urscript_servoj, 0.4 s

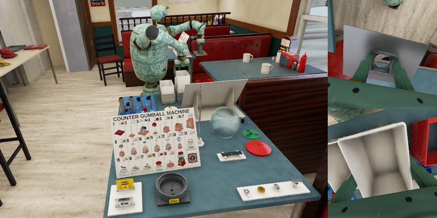R joints -47 137 43 123 -98 69 -73, 413 -217 201, 1 1 -100, 86 52 1, 100. L joints 118 60 -102 122 135 -108 124, 412 260 279, 0 0 -100, -49 87 0, 43. Torso joints 302. Base. Camera 1023 -1792 778, -40 79 -46, 90 43 -4
servoj([-0.8242, 2.3981, 0.7524, 2.1421, -1.7125, 1.1978, -1.2768]) # right
rq_move(24) # right
servoj([2.0598, 1.0476, -1.7842, 2.1284, 2.3611, -1.8831, 2.1715]) # left
rq_move(156) # left
set_torso([0.302])
set_base([0.000, 0.000, 0.0000])

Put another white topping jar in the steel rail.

servoj([-0.8356, 2.4007, 0.7464, 2.1392, -1.7182, 1.1899, -1.2778]) # right
rq_move(47) # right
servoj([2.0618, 1.0472, -1.7840, 2.1288, 2.3636, -1.8846, 2.1730]) # left
rq_move(179) # left
set_base([0.000, 0.000, -0.0006])
